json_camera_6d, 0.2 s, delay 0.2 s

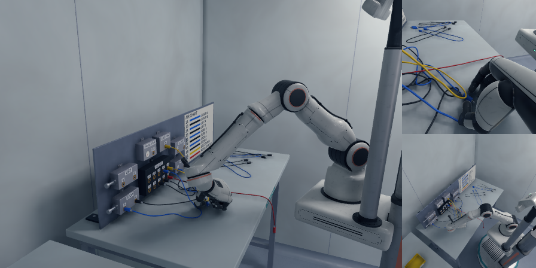R 26 293 1282, -27 73 63, 85 -13 51, 11, tips 25 43 155, 25 90 157, 9 61 105, -14 57 94, -31 56 85. Base. Camera 1471, 1 -97 -26
{"arm": {"position": [0.026, 0.293, 1.282], "rotation": [-0.457, -0.673, 0.582, 0.848, -0.132, 0.513], "gripper": 0.011, "thumb": [0.025, 0.043, 0.155], "index": [0.025, 0.090, 0.157], "middle": [0.009, 0.061, 0.105], "ring": [-0.014, 0.057, 0.094], "little": [-0.031, 0.056, 0.085]}, "base": [0.000, 0.000, 0.000]}

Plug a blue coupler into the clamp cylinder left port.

{"arm": {"position": [0.026, 0.302, 1.285], "rotation": [-0.459, -0.674, 0.579, 0.845, -0.129, 0.519], "gripper": 0.005, "thumb": [0.025, 0.047, 0.155], "index": [0.026, 0.084, 0.157], "middle": [0.009, 0.062, 0.105], "ring": [-0.014, 0.057, 0.093], "little": [-0.030, 0.056, 0.085]}, "base": [0.000, 0.000, 0.000]}
